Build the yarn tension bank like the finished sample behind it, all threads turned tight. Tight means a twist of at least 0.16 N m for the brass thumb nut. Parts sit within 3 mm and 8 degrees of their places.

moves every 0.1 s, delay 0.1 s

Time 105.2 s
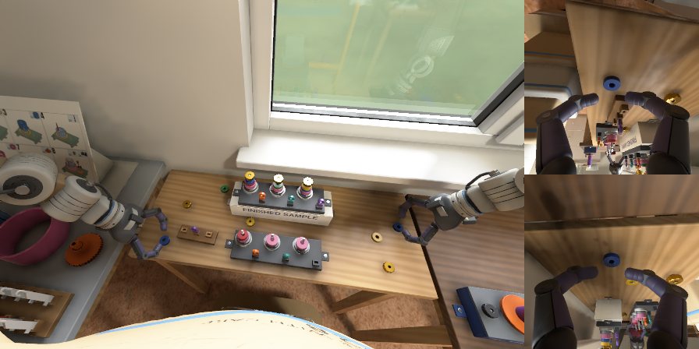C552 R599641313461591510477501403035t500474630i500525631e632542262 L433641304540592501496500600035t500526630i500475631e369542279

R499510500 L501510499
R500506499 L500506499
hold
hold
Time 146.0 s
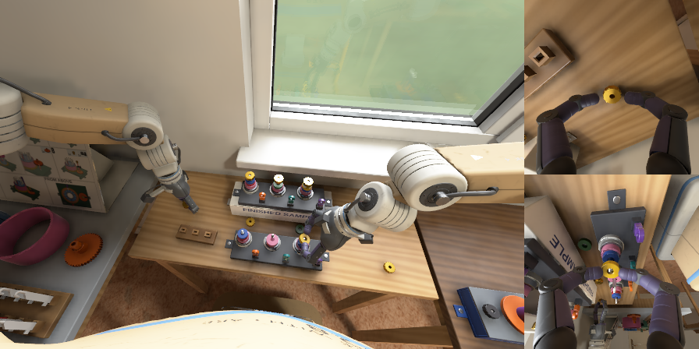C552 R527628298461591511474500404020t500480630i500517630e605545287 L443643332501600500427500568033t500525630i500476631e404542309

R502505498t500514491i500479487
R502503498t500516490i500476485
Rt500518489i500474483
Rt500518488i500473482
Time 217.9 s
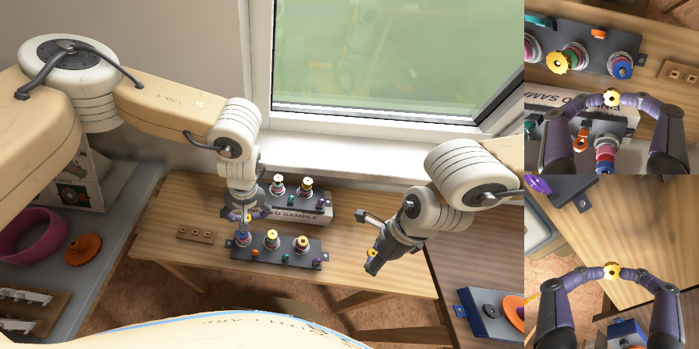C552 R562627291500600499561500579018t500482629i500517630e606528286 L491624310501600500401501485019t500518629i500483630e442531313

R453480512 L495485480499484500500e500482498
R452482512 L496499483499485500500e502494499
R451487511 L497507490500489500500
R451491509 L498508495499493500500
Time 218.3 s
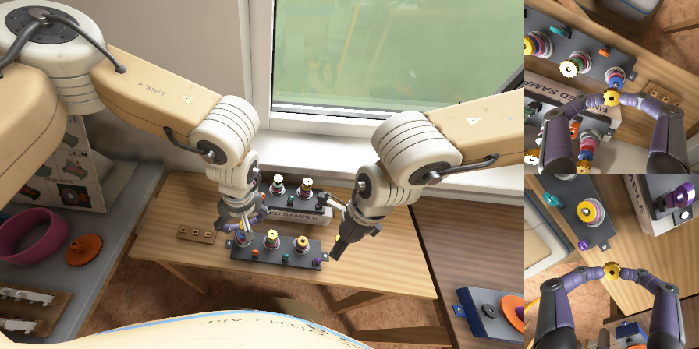C552 R544621296500600499561500579018t500482629i500517630e592525292 L489622304501600500406501466019t500518629i500483630e443526313

R457499506 L499505498
R468506504
R479508502
R490507500
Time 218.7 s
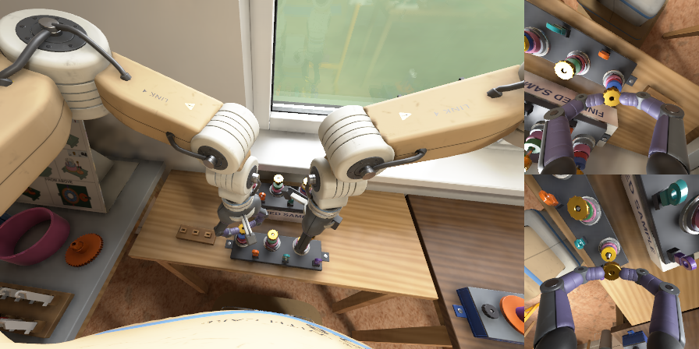C552 R528622299500600499562500579018t500482629i500517630e575526295 L489624303501600499408500462019t500518629i500483630e443528313

R496504499
hold
hold
L500498499501500500500
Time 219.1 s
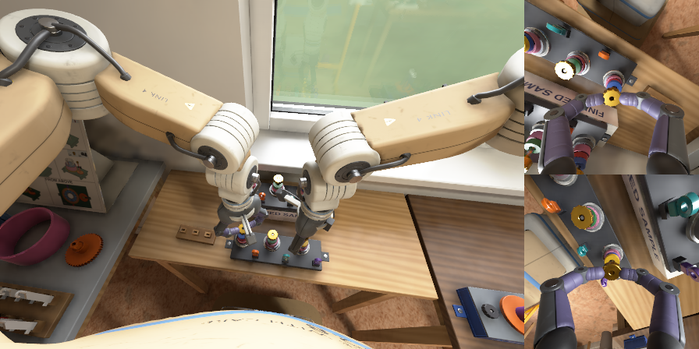C552 R526624299500600499561500579018t500482629i500517630e572528296 L489624303501600499407500462019t500518629i500483630e443528313

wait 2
L500499499
hold
R501499499
L501499499
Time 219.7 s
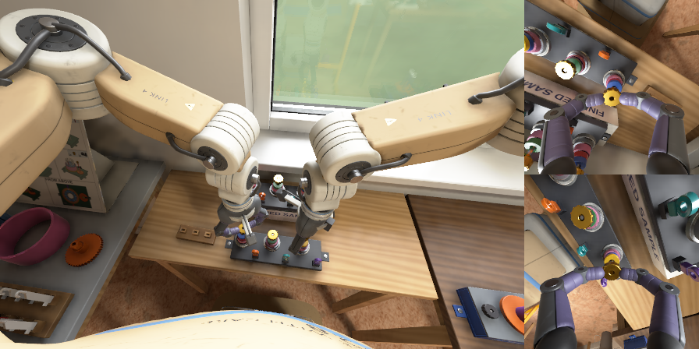C552 R526624299500600499561500579018t500482629i500517630e572528296 L489624303501600500407501462019t500518629i500483630e443528313

R501499499
hold
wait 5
R500501498501500500500 L497501499
R500504497 L495503499500500501500
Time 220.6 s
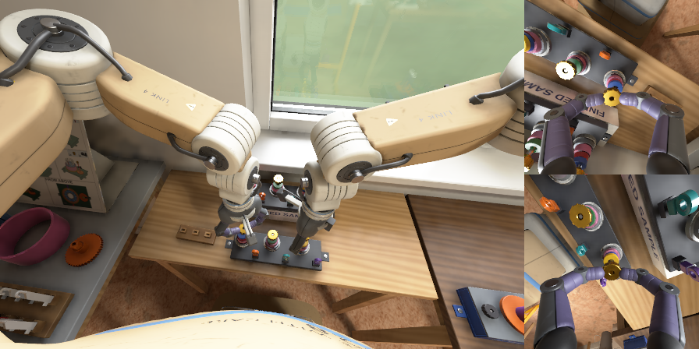C552 R526624299500600499561500579018t500482629i500517630e573528296 L489624303501600500407501462019t500518629i500483630e443528313

R500506497 L496505499
R500506499 L498507499
R500505499 L499506499
R500504499 L499505499t500483490i500528480
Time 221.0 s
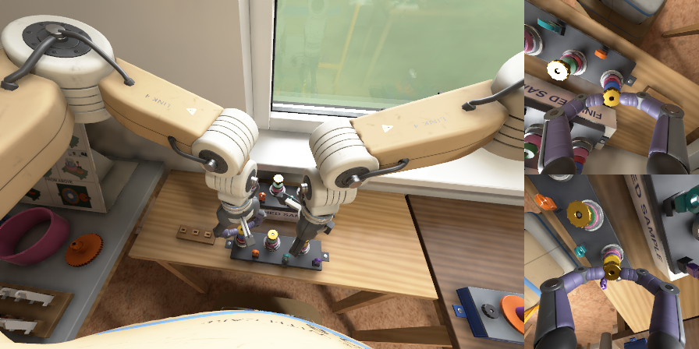C552 R527627298500600500561500579018t500482629i500517630e572530296 L488627303500600500408500462019t500518629i500483630e443530313

R500502499 L499503498
L499501498
hold
hold
R500501499500522500500 L499501498499523500500
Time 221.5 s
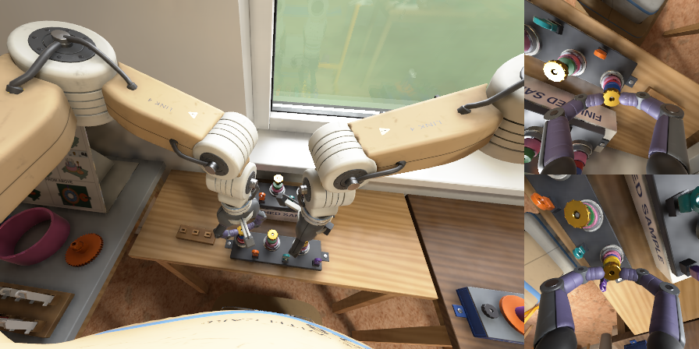C552 R526628298500600500561500579019t500482629i500517630e572531296 L488628304500600500407500462019t500518629i500483630e443531313

R499501499500544500500 L499501499499546500500e503491499
R499501499500552500500 L499501499500555501500
R499501499500554500500e501506500 L499501499501558501500
R499501499500554500500e498499500 L499501499500557500500
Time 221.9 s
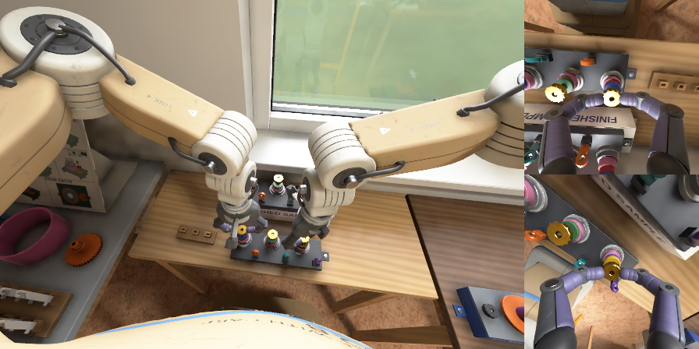C552 R526627298500600500592500540019t500482629i500518630e573533296 L488628304500600500401500514019t500518629i500483630e444528313

R499501499500553500500 L499501500500557500500
R499501499500554500500e499501500 L500501500500558500500
R500501499500555500500 L500501500500558500500
R500501499500554500500e501505500 L500501500500557500500e509490496
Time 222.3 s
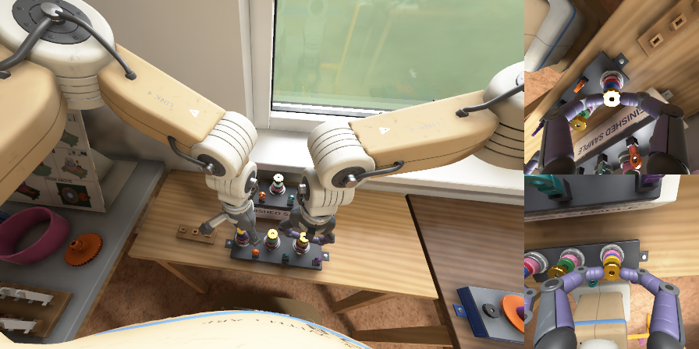C552 R526627299500600500593500464019t500482629i500518630e573533296 L488627304500600500444500583019t500518629i500483630e446524312

R500501499500553501500e499499501 L500501500500556500500
R500501499500553501500 L501501500500556500500
R500501499500555500500e501505500 L501501500500558500500
R500501499500554500500e498500500 L501501500501557500500e507498497
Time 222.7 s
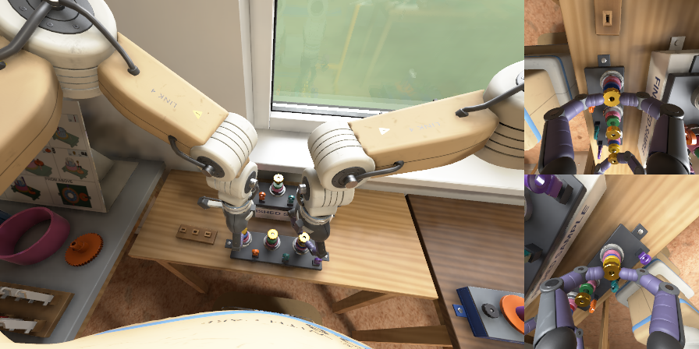C552 R526628299500600500540500408019t500482629i500517630e573534296 L488628304500600499523501597019t500518629i500483630e449519310

R500501499500554500500 L501501500500557500500
R500501499500553500500e500501500 L501501499500557500500e500503501
R500501499500553500500e499501500 L502501499500556499500
R500501499500554500500 L502501499500557499500e501501500
